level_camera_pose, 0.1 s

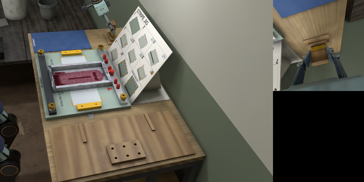R -42 868 1598, 43 89 14, -32 1 95, 59. Base. Camera 943, 7 63 77, 99 -12 0
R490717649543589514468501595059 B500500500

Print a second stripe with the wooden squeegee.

R490718649543589514468501595049
